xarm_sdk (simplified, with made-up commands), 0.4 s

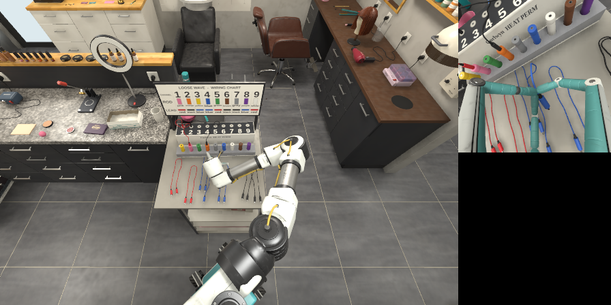R 521 -374 994, 43 -31 -85, -88 8 -47, 0, tips 0 0 167, 9 6 167, -7 4 166. Base. Head -42 57. Camera 26 -56 2043, 40 -35 -85, -66 -75 0
arm.set_servo_cartesian([520.9, -374.4, 994.3, -151.1, -14.0, -102.7])
arm.set_gripper_position(0)
arm.move_thumb(0.0, -0.1, 166.7)
arm.move_index(8.6, 5.9, 166.9)
arm.move_middle(-7.0, 4.3, 166.2)
base.move(0.0, 0.0, 0.0)
head.move(-41.5, 57.5)

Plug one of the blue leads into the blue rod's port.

arm.set_servo_cartesian([572.0, -441.0, 1035.8, -130.6, -21.4, -109.1])
arm.move_thumb(0.0, 6.0, 163.6)
arm.move_index(1.6, 0.9, 162.9)
arm.move_middle(-1.0, 0.4, 163.2)
base.move(-0.1, -0.1, 0.0)
head.move(-41.4, 57.5)
